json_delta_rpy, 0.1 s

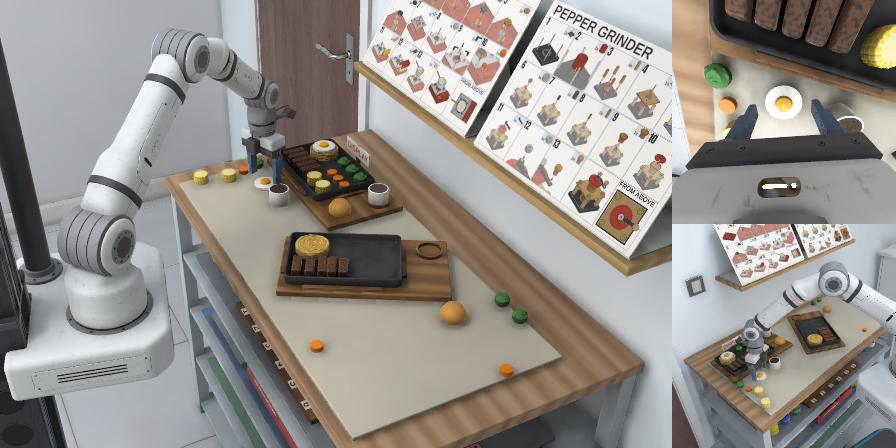R 450 496 893, 0 0 -100, 55 -83 0, 77. Base. Camera 181 -1333 1968, 20 81 -55, 97 -24 0

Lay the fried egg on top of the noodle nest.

{"arm": {"position": {"x": 0.0, "y": -0.2, "z": -4.8}, "grip": 0.52}}
